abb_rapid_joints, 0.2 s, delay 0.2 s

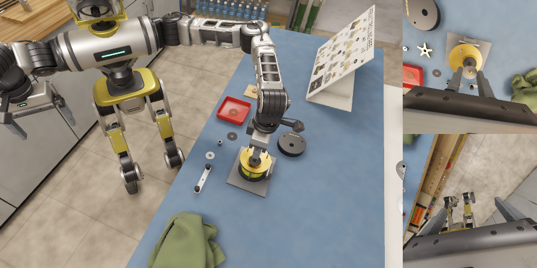R joints 139 53 -109 114 -56 97 -121, 344 -211 309, 0 0 -100, 0 -100 0, 110. L joints 101 48 -100 74 97 -90 69, 530 329 157, 0 0 -100, 70 -71 0, 33. Torso joints 373. Base. Camera 862 25 793, -57 21 -79, 36 93 -2
T_ROB_R: MoveAbsJ [138.7,52.6,-108.9,114.5,-55.6,97.4,-120.7], vmax, fine, tool0;
T_ROB_R: g_MoveTo 110.0;
T_ROB_L: MoveAbsJ [100.8,48.2,-100.1,73.5,97.4,-90.1,69.3], vmax, fine, tool0;
T_ROB_L: g_MoveTo 33.2;
Set_torso [372.7];
Set_base [0.0,0.0,0.0];

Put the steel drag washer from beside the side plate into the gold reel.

T_ROB_L: MoveAbsJ [99.0,48.6,-100.2,74.0,96.6,-88.3,69.4], vmax, fine, tool0;
T_ROB_L: g_MoveTo 29.1;
Set_base [0.1,-0.1,0.0];
